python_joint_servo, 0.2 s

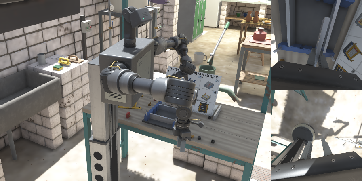R joints 103 27 -121 129 -63 -6 -25, 402 -199 1073, 0 0 -100, 53 -85 0, 32. L joints 75 75 -116 135 -61 -30 133, 258 415 969, 0 0 -100, 18 98 0, 12. Torso joints 917. Base. Camera 597 -1360 1933, -32 84 -43, 93 36 1
right.servo_j([1.799, 0.471, -2.110, 2.245, -1.102, -0.105, -0.439])
right.gripper.move(0.032)
left.servo_j([1.305, 1.308, -2.020, 2.351, -1.069, -0.532, 2.313])
left.gripper.move(0.012)
torso.move(0.917)
base.move(0.000, 0.000, 0.000)

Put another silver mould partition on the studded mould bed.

right.servo_j([1.793, 0.471, -2.112, 2.243, -1.101, -0.110, -0.442])
left.servo_j([1.213, 1.367, -2.062, 2.423, -0.991, -0.648, 2.302])
left.gripper.move(0.000)
torso.move(0.918)
